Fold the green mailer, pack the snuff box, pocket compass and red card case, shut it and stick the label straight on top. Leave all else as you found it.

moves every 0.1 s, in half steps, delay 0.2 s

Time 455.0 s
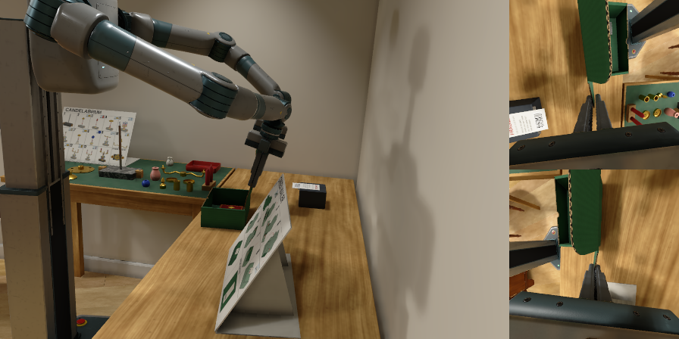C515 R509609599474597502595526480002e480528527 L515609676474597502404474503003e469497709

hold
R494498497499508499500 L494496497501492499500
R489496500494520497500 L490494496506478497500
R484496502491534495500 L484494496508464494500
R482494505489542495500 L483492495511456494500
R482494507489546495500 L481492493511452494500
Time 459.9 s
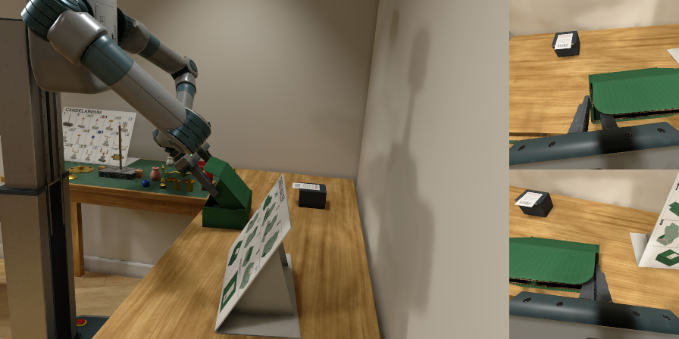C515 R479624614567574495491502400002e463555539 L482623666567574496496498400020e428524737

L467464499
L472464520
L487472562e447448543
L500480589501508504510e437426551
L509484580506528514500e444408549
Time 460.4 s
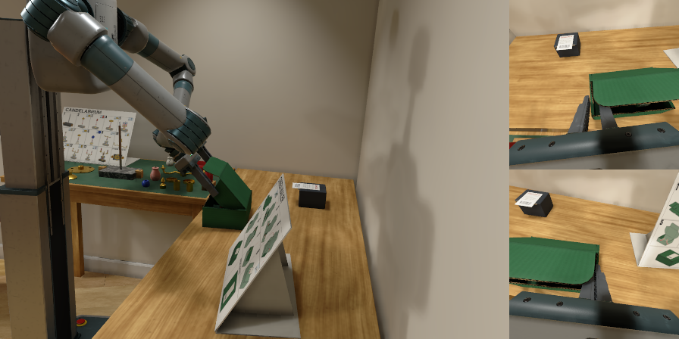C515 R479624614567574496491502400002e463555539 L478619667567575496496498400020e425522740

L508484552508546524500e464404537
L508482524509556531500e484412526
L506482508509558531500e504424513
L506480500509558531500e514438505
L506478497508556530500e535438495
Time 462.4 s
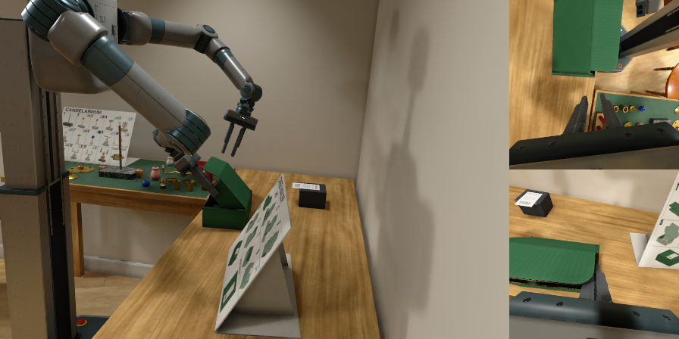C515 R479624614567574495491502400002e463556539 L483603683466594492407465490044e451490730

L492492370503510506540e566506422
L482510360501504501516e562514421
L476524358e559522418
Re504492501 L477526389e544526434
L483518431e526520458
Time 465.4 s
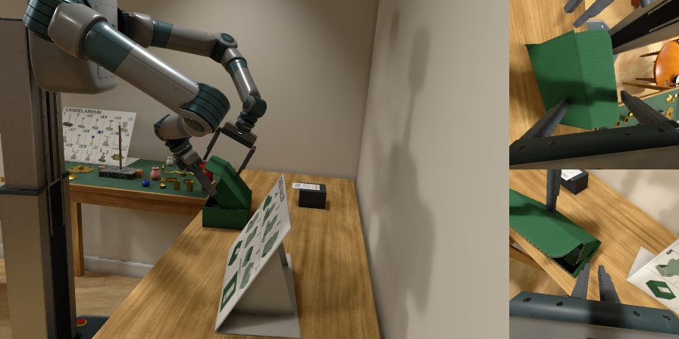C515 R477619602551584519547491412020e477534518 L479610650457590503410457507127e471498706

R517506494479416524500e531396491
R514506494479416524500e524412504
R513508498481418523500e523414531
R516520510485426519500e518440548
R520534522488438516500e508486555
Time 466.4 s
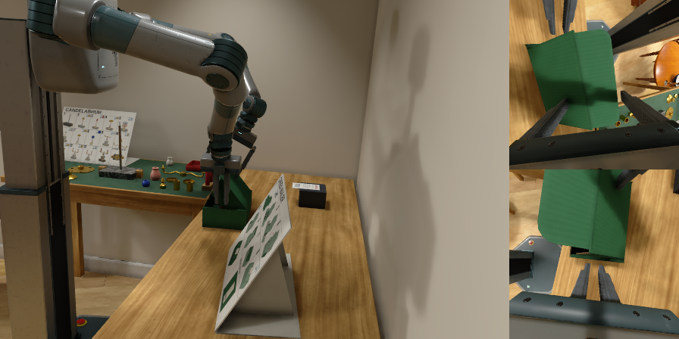C515 R484629606502597524600500491020e486511522 L479610650457590503410457507127e471498706

L504508499501500496487
L504514499501500487500
L501518499500500480492
R497510497 L499518499498500473500e481504529
R497510497497500500500 L499520499498500470497e475512534
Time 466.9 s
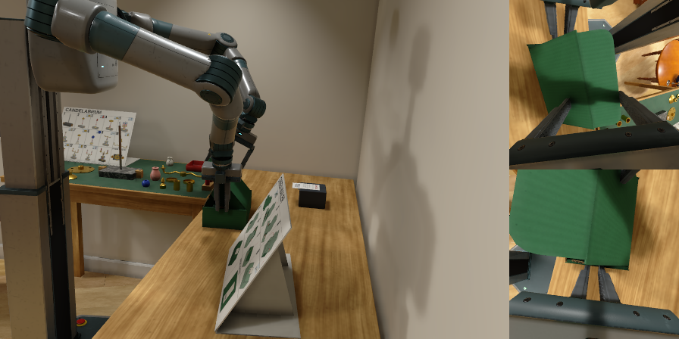C515 R485635608502597525600500492020e483519524 L479611650459591503409459507115e471498706

L499522499497500469500e474518533
L500522500497500469497
L501522499497500469500
L504522499497500469497
L506522497497500469500
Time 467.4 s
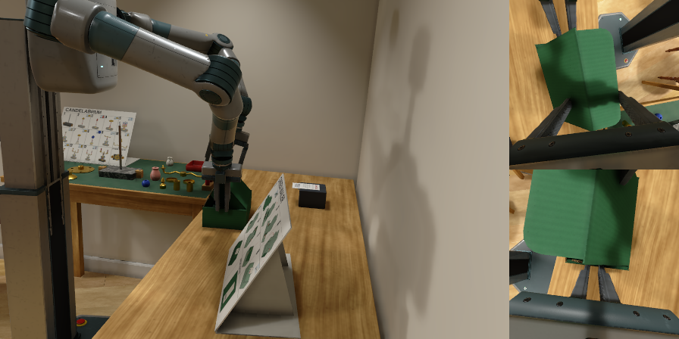C515 R485635608502597525600500492020e483519524 L479614650478598502403478507110e466499712

L507524498497500469500
L511528497497500469497
L517530497497500469500
L521534495498500470500
L525536497498502473494
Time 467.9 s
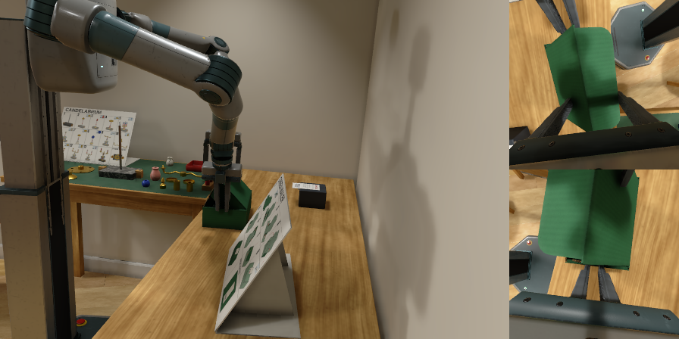C515 R485635608502597525600500492020e483519524 L480619650500600500400500507106e462503717

L528536497498500473500
L528540497498500479493
L531538497498500482500
L530538495500500486492
L517530497500500494500
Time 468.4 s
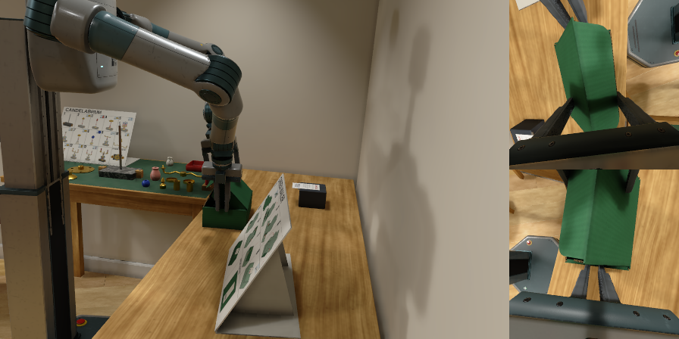C515 R485635608502597525600500492020e483519524 L485625649522598498403522507098e458512719

L499526499502500507496
L489516500502500516500e521490481
L483514500502500524496
L477512500502500527500
L473516502502500530504
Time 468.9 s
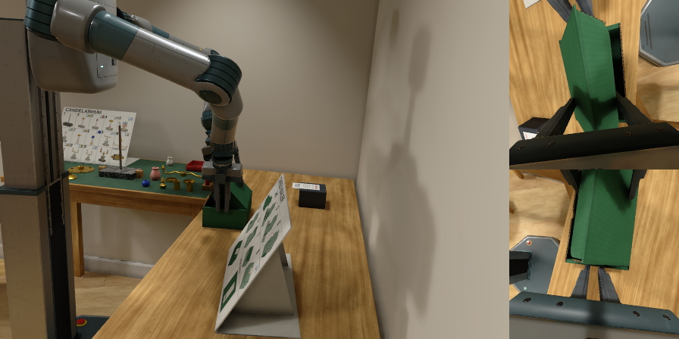C515 R485635608502597525600500492019e483519524 L488629649527596498404527507092e457515718

L468520502503500528500
L462522502503500525492
L469518501
hold
hold
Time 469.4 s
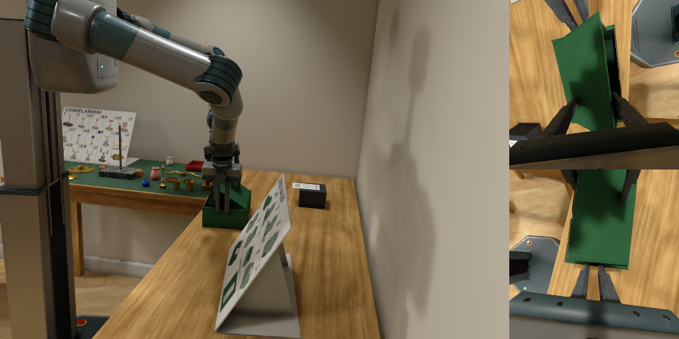C515 R485635608502597525600500492020e483519524 L485630649515599499401515507085e461512716

hold
hold
R499510499499494499500 L483504500502500510500
R500510500499490499500 L477504500502498513507
L472504501502496516500
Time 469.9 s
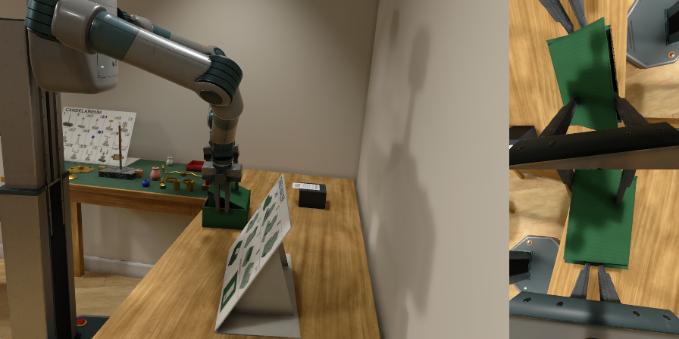C515 R485635609502597525600500492020e483519524 L484631649513599499401513507084e461512716

L473502499500496517509e501506496
L470502499500496517500e501506496
L472502501500496517510
L476502502
L484504502
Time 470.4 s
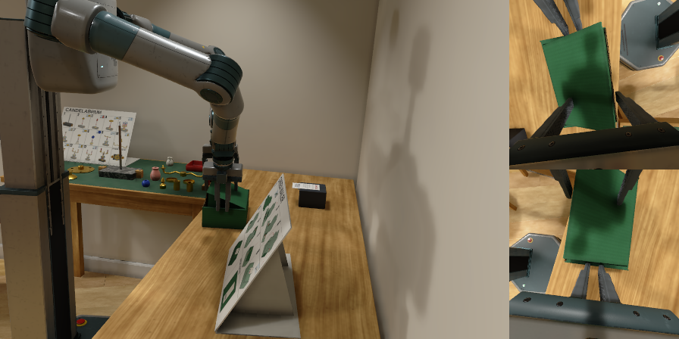C515 R485635609501597525600500497020e484519525 L480631649504600499400504504113e461512715

L487514502
L486524500
L489532500
L489534500
L492526500
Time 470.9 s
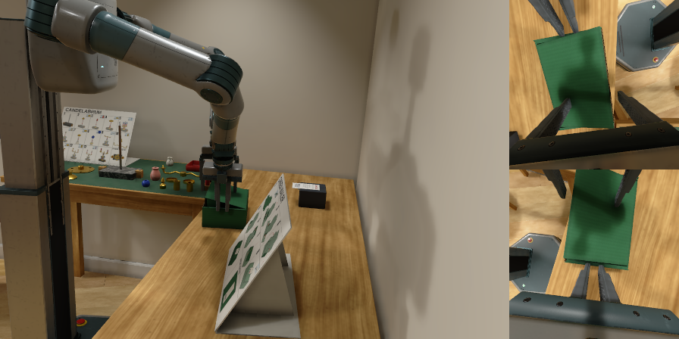C515 R485635609501597525600500497020e484519525 L478633650502600499400502503113e461513715

L492516500
hold
hold
hold
R500496497 L494494500
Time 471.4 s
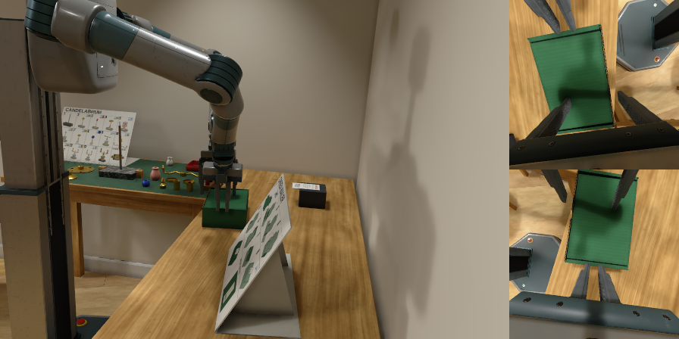C515 R485635609501597525600500497020e484519525 L477636650502600500400502503113e460515714

R500482497 L494480500
R500468497 L494466500
R499458499497500500500 L499456501500498503460
R494464503489498500500 L508462524501498501460
R495478509479498502500 L519476549501498501460
R495490514469496501500 L530488570500498500460e479468533
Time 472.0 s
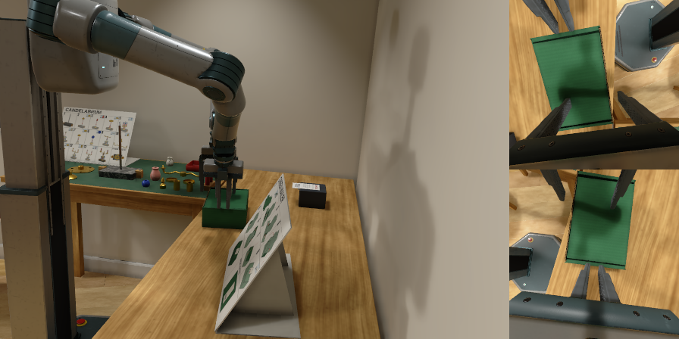C515 R485631609501597524600500497020e485515525 L477631650500600500400500503093e460512717

R495498517466496501500 L535498579500496500460e477476533
R496510516470496499500 L533510576500496500481e472498529
R496520513477498500500e487522568 L525524560e471518525
R496528504486498500500e484540540 L515530539e480528512
R497532500e485546519 L507532518
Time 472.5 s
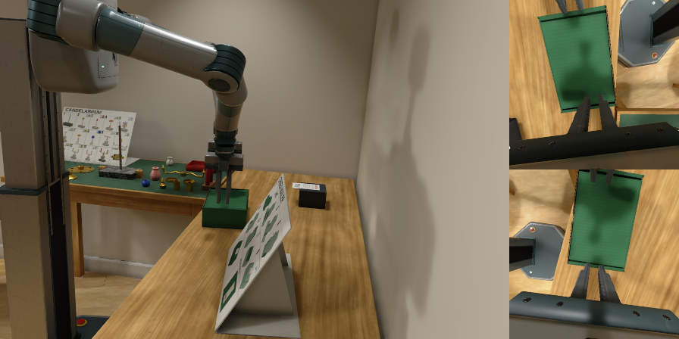C515 R485630612500600506600500499020e485512539 L483630662500600500400500501020e456508722

R497534497e486544509 L503532506
R499530499e489536506 L500530500
R496522499 L499522499
L499522501
L499522501
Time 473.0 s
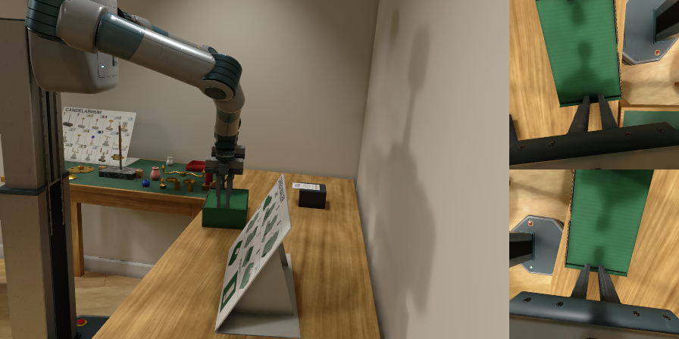C515 R485635613500600500600500500020e483519543 L485635667500600500400500501020e453512723

R497518497 L499518501
R497492497 L499492501
R497464497500500500500 L499462501
R496434499 L499432501
R496410499 L497412497
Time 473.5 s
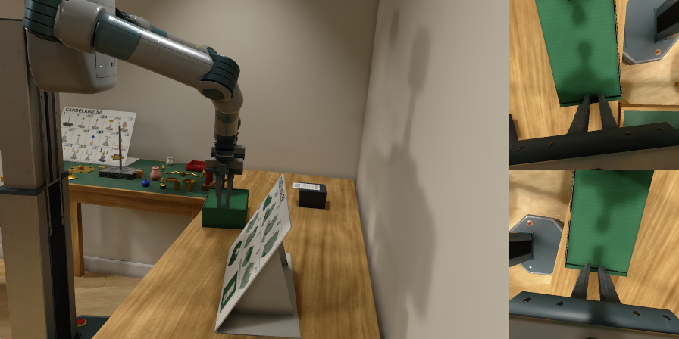C515 R485635613500600500600500500020e483519543 L485635667500600500400500501020e454512723

R493428496e513452490 L493428496
R494458494e507468498 L493458496
Re501490501
hold
hold
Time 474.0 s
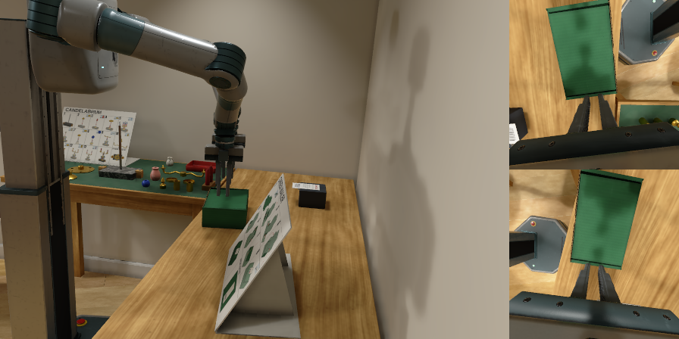C515 R484623612501600500600499500020e485509541 L485623667500600500400500500020e451505728

hold
hold
hold
R496498499
R496496499
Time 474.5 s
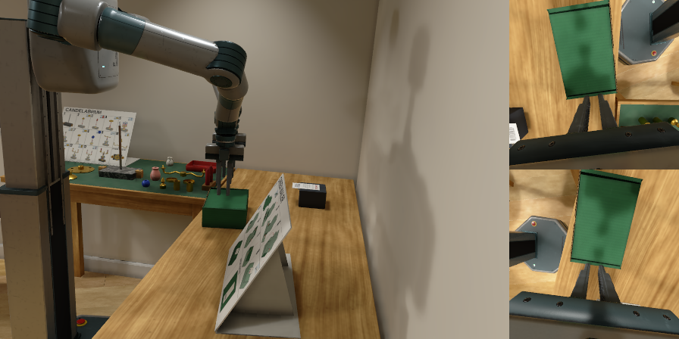C515 R485623613500600500600500500020e485510541 L485623668500600500400500500020e451505728

hold
hold
R497498497
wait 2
R527470512501500496480 L550492520494504480510
R557440527500500492500 L601484542488510461500e462492533
R583414541500500486500 L644478561483514445500e449488545
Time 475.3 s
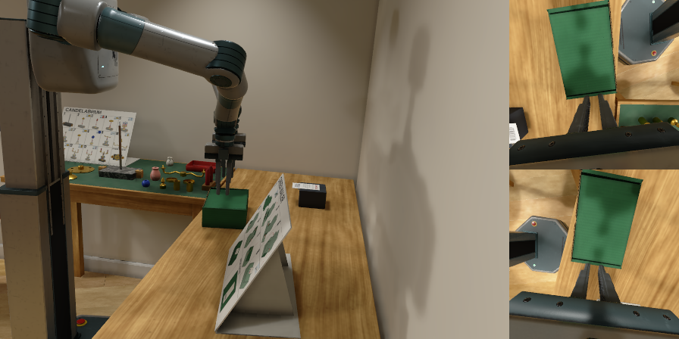C515 R484622612500600500600500500020e486509541 L485623668500600500400500501022e451505728

R586412544500500486500 L658472566482516438500e446498542
R563434530500500489500 L664470569480516434500e448508536
R536462515 L664466569482518432500
L664464569482518432500
L665460567482518432500
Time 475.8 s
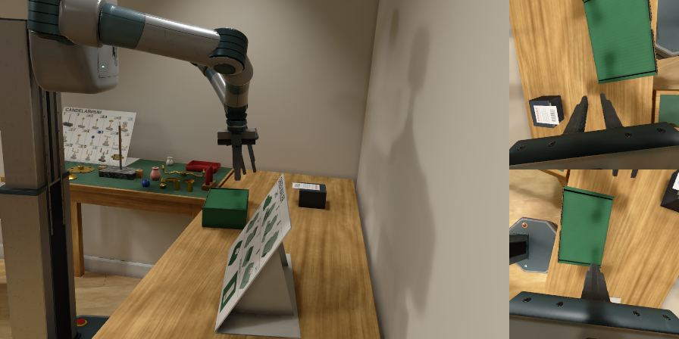C515 R499608620508600500600492500000e487500545 L514619679535593487407536507030e441505736

L664460569482516432500
L651462568482516435500
L606472549488512452500
L557482530
L520488511497502486500
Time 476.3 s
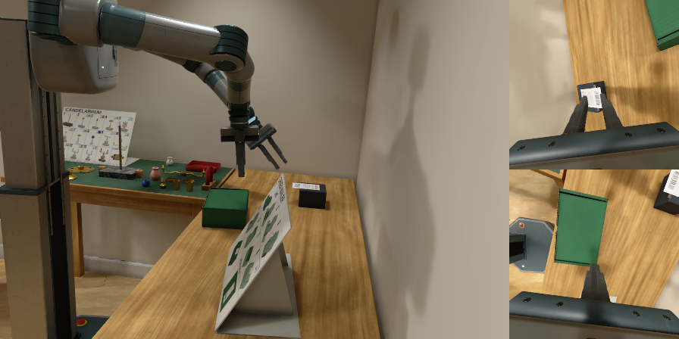C515 R500607620509600500600491500000e487499545 L544613691566570472430570510030e438512736

hold
hold
hold
hold
hold
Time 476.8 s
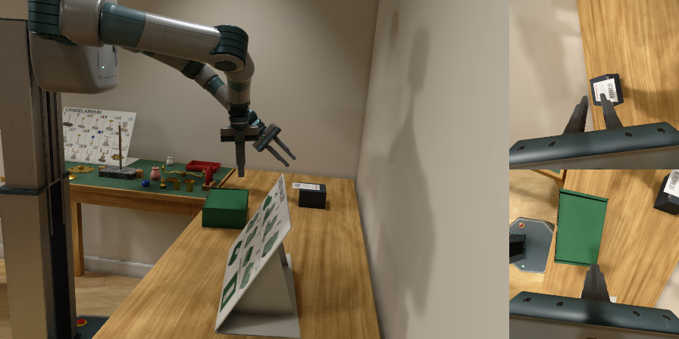C515 R500607620509600500600491500000e487499545 L551611695573560468439579509030e436518735

R499498499
R499498499
hold
L497498497
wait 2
L496512496500500492500
L493524496498502484500
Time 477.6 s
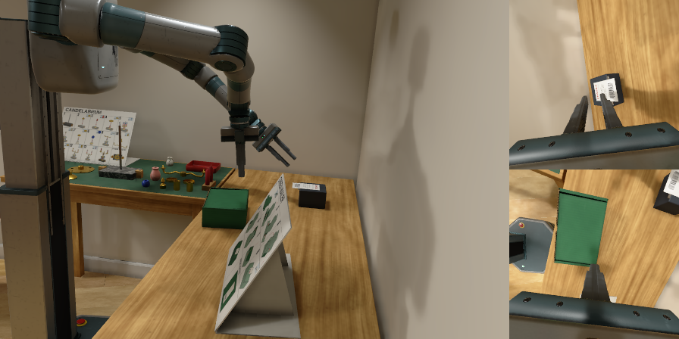C515 R500608620509600500600491500000e487500545 L551611695573560468439579509030e436518735

L489536500497502477500
L487542504497502472500
L485552507497500466500
L482560507498500462500
L478568509496498458500
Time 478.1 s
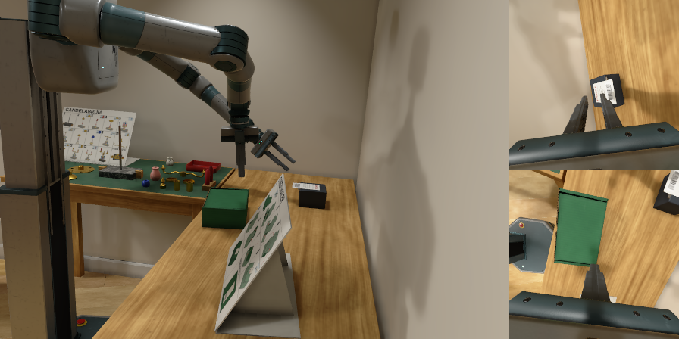C515 R500608620509600500600491500000e487500545 L550617695579550465449586509030e427536732

L480570509496498458500e478624410
L497566500496498463500e518600398
L521552490497498472500
L538534481500500483500
L545520476
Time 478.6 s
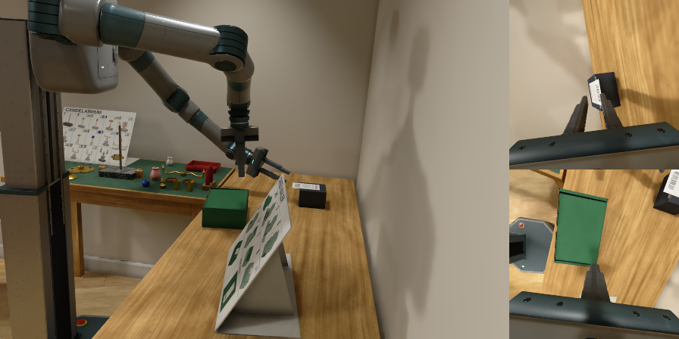C515 R500607620509600500600491500000e487500545 L548629696589529464471596506030e422555720

L542510479
L534506482
L520502488500498500500
hold
hold
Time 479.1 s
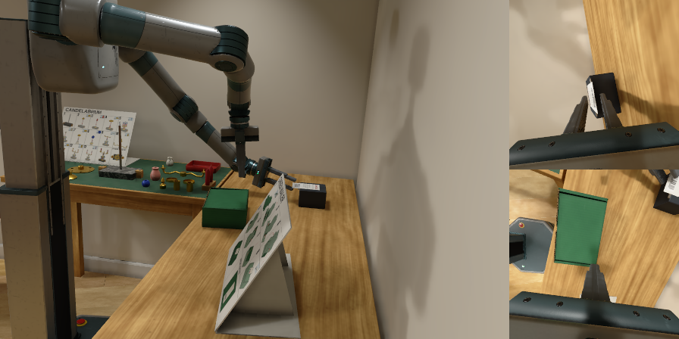C515 R500608620509600500600491500000e487500545 L556635693590522464479597506030e433561705

hold
hold
L497494497500500500470
hold
hold
hold
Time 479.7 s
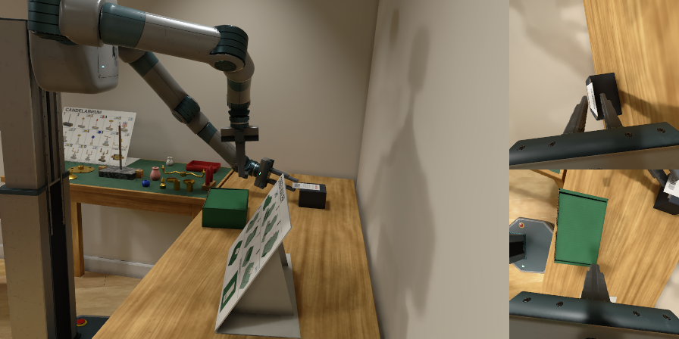C515 R500608620509600500600491500000e487500545 L557636693591522464478597506029e435562702

hold
hold
L496502499504500501500
R499498499 L496490499503500497500
L496476499501500493500
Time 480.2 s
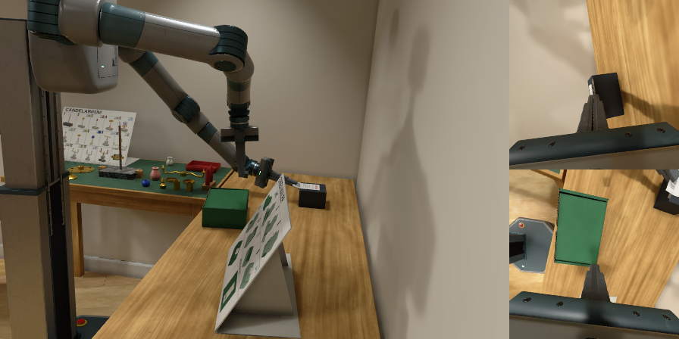C515 R500608620509600500600491500000e487500545 L557634693591520464480598504000e435562702

L496460499500500489500
L496448499498500487500
L497436497498500493500
L497422497497500500500
L497414497
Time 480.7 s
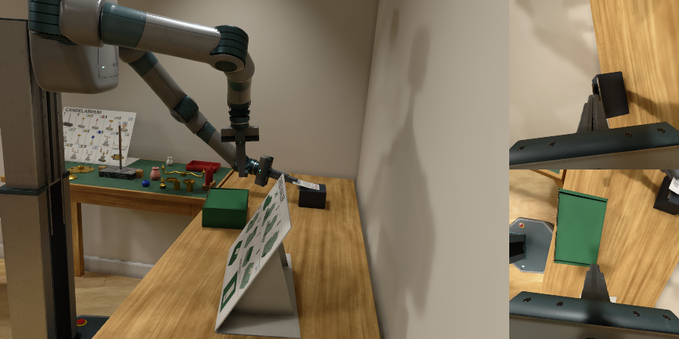C515 R500608620509600500600491500000e487500545 L557630693592516464484599504000e433562705

L494416497497500506500
L496438496
L496464496
hold
hold
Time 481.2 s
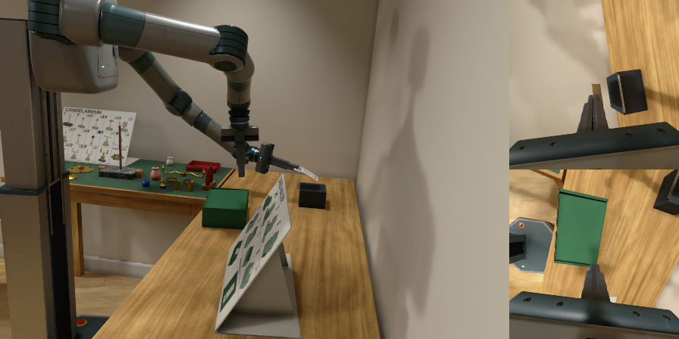C515 R500608620509600500600491500000e487500545 L557615693592517465483599502000e424556718

hold
hold
R502506547 L466490472500500503500
R507514588e476532588 L432486446500498506500
R506514589e475532590 L405488425500496508500
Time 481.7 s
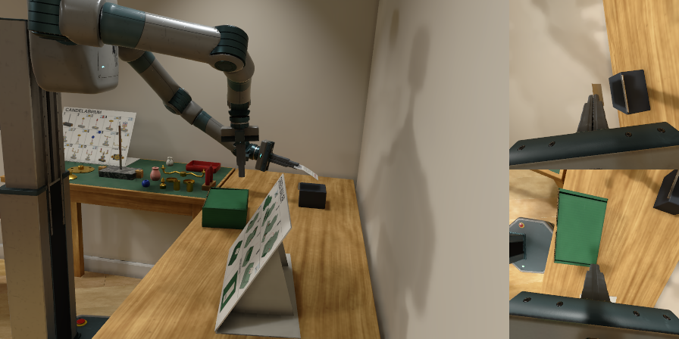C515 R500608620509600500600491500000e486500546 L557614692592517464483598502000e423555719

L394490420500496508500
R499500521501502499500 L391492417500496508500
L392492413500498508500
L392492413500496508500
L392488416500496508500
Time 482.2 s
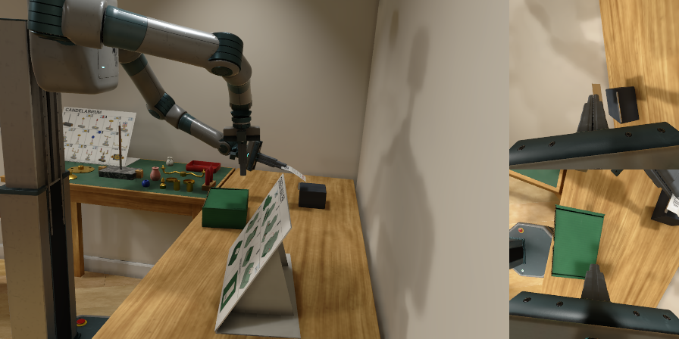C515 R501610633508600499600492500000e483504557 L541613680591522466477597502000e403563721

L392484419500496508500
L394480420500496508500e387554419
R499498499 L395476419500496508500e391550412
L398474416500496508500e395544404
L396476414502494510500e399536406
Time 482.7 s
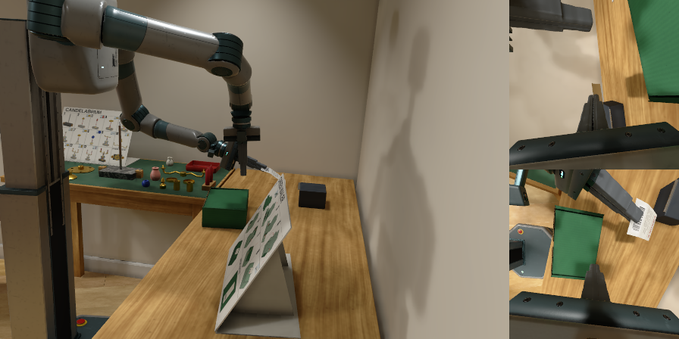C515 R501610633509600500600491499000e483504557 L520611663591529469470595501000e379575709

L395482416502494510500e401528404
L394496420500494508500e399520406
L392512424500496508500e401510407
L394534429500496508500
L400546428
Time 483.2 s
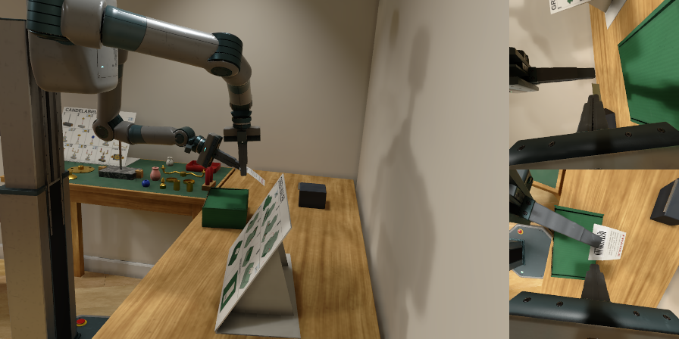C515 R501610632509600500600491499000e483504557 L497608645589536472463593501000e353583685

L428540453499500504500
hold
L484508490
hold
L497500497
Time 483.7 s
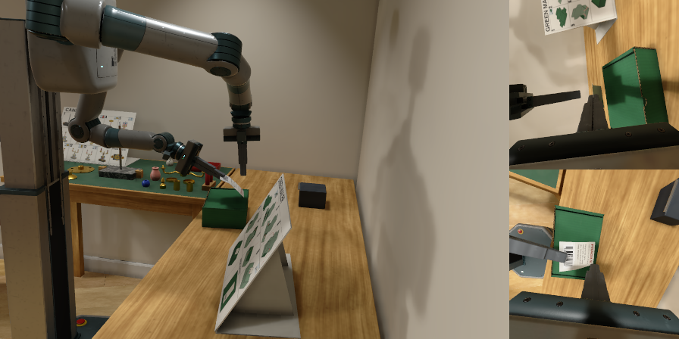C515 R501610632509600500600491499000e483504558 L483615636588539474460591500000e341582675

hold
hold
hold
hold
hold
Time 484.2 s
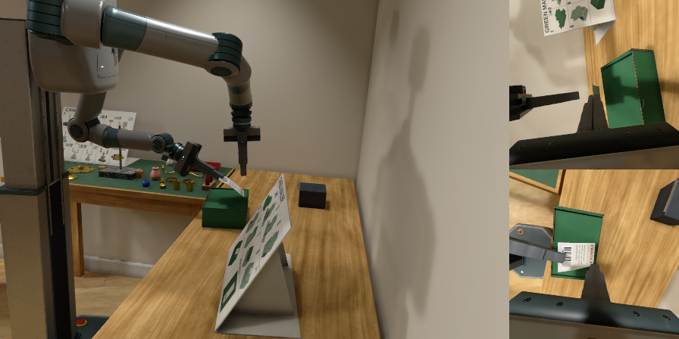C515 R501610633509600500600491499000e483504558 L482615636588539474459591500000e341582675

R497496497
hold
hold
hold
hold
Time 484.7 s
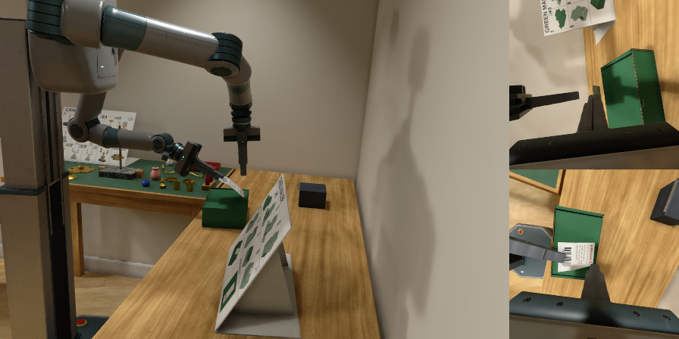C515 R501610632509600500600491499000e483504557 L482615636588539474459591500000e341582675

R499506501 L497510500499506499500
R496514504 L496522501497510500500
R496520507 L494534503497510500500
R496522507 L493538502
R496522507 L486536500
R494522506 L480534498500502500500
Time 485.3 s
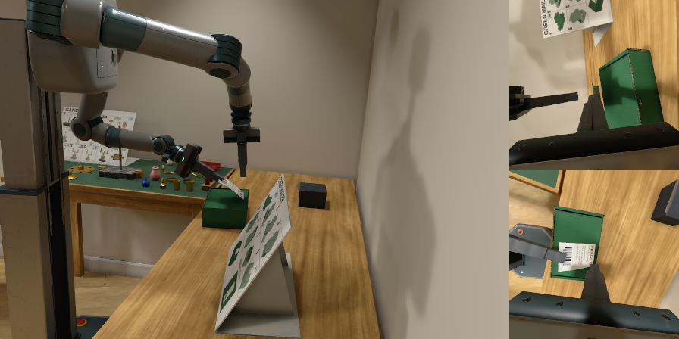C515 R501611633509600500600491499000e483505558 L482618636587539470459591500000e343581681

R494520506 L476536496
R494524506 L476536496
R494538506 L479536499
R497556503e480562509 L480534500
R497568500e476570508 L486524500
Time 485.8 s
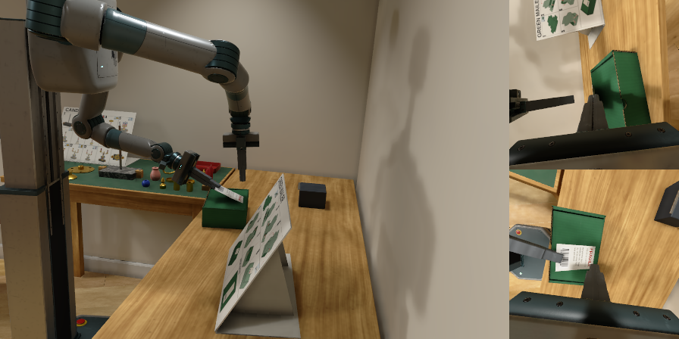C515 R501616635509600500600491499000e481509561 L479626636587539468459591501000e342580683

R497572497
R497566497
R497556497 L497500497
R499544499
R499534499
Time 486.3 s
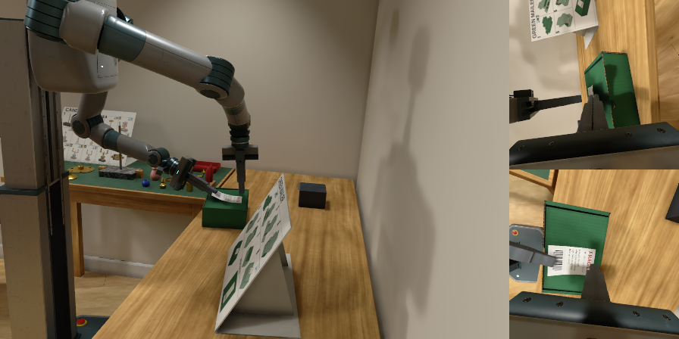C515 R500630635508600500600492499000e476523563 L476630636587539468459591501000e341579683

R499522499
hold
hold
L499498499500500500514
L499494499
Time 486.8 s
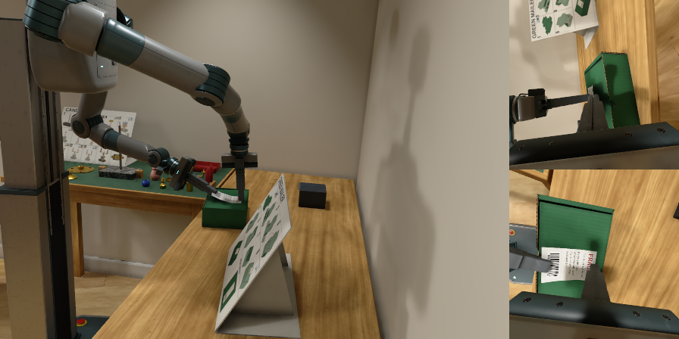C515 R500635635509600500600491499000e475526564 L476630636587539468459591500000e341579683

L499488499
L499488499
L494490500
L473484508
L449478515
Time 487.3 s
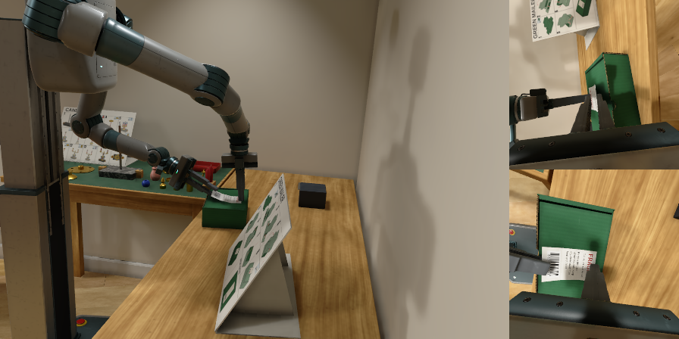C515 R500635635508600500600492499000e474526564 L476629636587539468459591500014e341579683

L431482514
L425496506
L436522494
L453550485
L476574485
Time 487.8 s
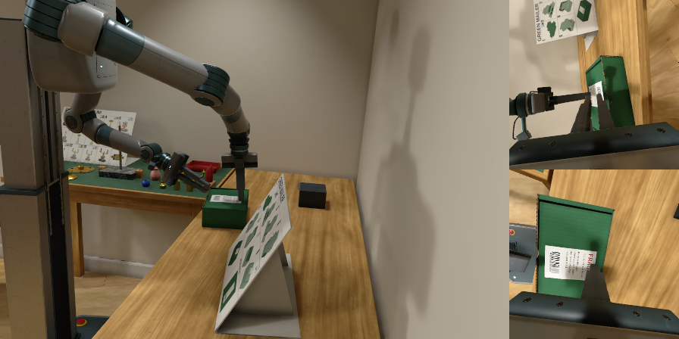C515 R500635635508600500600492499000e474526564 L467627638586539468459591501014e332574685

L491582489
L510570496
L518552498
L518530498
hold
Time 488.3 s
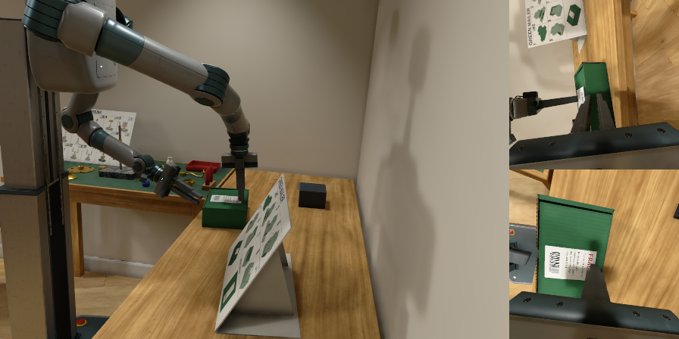C515 R500635635508600500600492499000e474526564 L462639636587539468460591500014e332575682

hold
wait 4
L500500500
hold
hold
R480508498 L501500499
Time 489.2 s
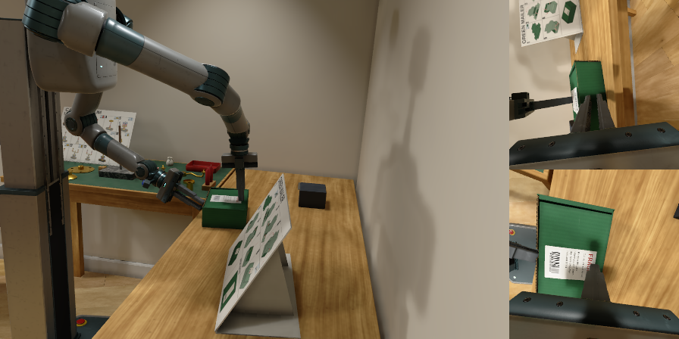C515 R500635635508600500600492499000e474526564 L465644636587539468459591500014e335577682

R463508498e498520484
R443510498e498522482
R432510498
R426510499 L501498499
R425510500
R425510500500500503500
